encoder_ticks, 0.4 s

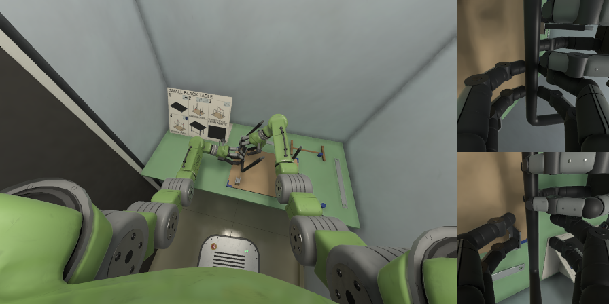R joints -5 26 23 45 67 -113 -46, 611 -26 122, -1 51 -86, 1 86 51, 41, tips 18 -28 146, 18 29 147, -18 29 146, -18 -29 147. L joints 3 22 12 42 104 -106 110, 556 -14 112, 0 -94 -34, 1 -34 94, 10, tips 18 11 146, 18 -15 145, -18 -14 145, -18 12 145. Torso joints 799. Base. Camera 106 9 834, 56 7 -83, 12 -99 0
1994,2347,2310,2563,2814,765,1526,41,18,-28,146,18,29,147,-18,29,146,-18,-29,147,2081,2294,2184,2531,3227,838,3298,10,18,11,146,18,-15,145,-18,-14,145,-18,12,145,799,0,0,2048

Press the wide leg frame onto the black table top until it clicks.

1989,2354,2295,2558,2802,790,1511,28,18,-22,146,18,21,147,-18,21,146,-18,-21,147,2082,2292,2184,2533,3230,837,3297,0,18,-19,127,18,25,121,-18,24,123,-18,-29,115,799,0,0,2048
